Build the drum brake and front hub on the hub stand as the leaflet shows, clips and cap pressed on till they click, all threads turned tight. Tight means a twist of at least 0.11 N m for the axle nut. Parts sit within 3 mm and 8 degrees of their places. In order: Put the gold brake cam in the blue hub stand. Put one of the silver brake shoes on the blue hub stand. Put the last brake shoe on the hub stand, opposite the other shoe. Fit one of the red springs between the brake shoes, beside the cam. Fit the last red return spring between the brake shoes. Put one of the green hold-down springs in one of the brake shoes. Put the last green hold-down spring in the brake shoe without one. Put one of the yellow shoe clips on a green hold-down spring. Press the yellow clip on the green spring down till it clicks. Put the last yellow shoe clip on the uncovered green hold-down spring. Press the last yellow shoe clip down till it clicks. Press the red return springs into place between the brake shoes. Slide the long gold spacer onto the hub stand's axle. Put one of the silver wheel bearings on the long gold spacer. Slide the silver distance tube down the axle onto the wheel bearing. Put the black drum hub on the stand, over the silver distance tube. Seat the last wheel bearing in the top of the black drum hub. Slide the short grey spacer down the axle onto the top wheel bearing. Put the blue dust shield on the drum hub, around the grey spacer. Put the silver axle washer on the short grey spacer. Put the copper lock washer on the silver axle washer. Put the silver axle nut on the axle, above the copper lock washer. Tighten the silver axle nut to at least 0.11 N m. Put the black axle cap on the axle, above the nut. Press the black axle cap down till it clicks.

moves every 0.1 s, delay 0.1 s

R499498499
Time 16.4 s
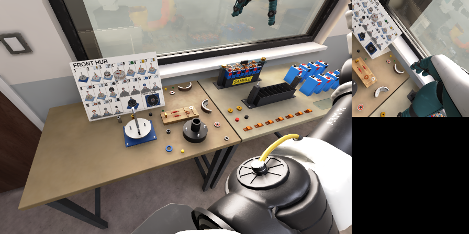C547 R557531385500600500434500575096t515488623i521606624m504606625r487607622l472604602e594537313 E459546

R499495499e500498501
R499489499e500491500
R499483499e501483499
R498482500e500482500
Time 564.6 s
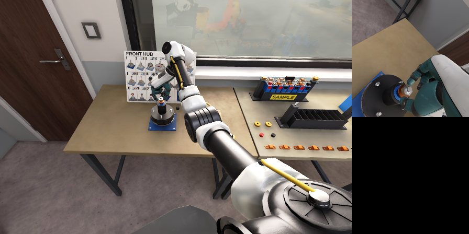C547 R482620396500600500403500478014t515527624i516567626m506543574r490540566l479539560e520589327 E473546

R500498498500494500500t500504500i500495500
hold
Ri500495500
Rt500503501i500494500
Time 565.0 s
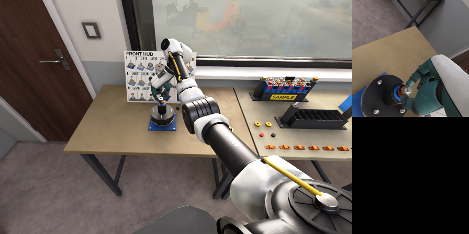C547 R482620396500600500405500468008t515530624i516564626m506543574r490540566l479539560e518582330 E473546

Rt500503500i500499499
Rt500504500
Rt500503499i501494499r500501499
Rt500507498i501489498m500500497r500500497l500500498
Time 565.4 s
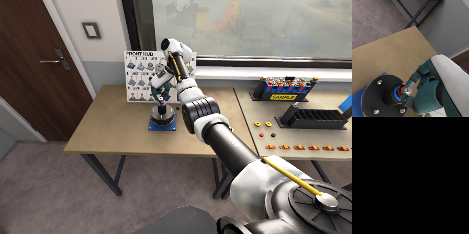C547 R482620396500600500405500468006t515532625i516563626m506544575r490540566l479539560e518582330 E473546

R499498498500503500500
R500498498500514500500m500500497r500500497l501500497
R500498498500526500500t501507498m500500497r500500497
R500498498501532500500m500500497r500500497l501500498
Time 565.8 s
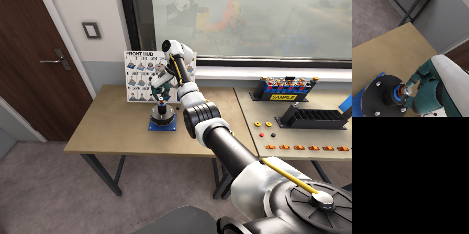C547 R482620396500600500402500481006t514531624i515561626m506544571r490540563l479539557e519586329 E473546

R500498498500539500500m500500497r500500497l500500498
R500499498500547500500
R499499498500553500500m500500497r500501498l500501498
R499498498500555500500
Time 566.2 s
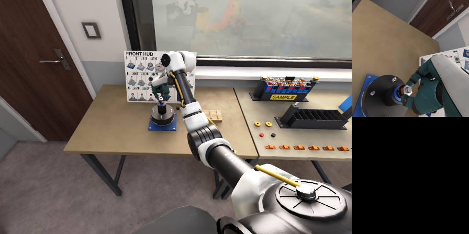C547 R482620395500600500409500541006t515532624i515561626m506544568r490540560l479539554e522602320 E473546

R499498498500556499500
R499498498500555499500m500501498r499501499l500501499
R499499498500555499500
R499498499500556499500
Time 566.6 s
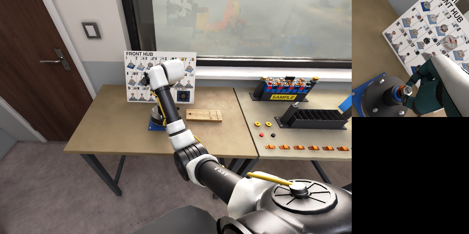C547 R482620396499600500466500594006t514531624i515561626m506545565r490541559l479541553e512611308 E473546

R499498499500556499500r500501499
R499498498500555499500
R498498498499555499500
R498498499499555499500
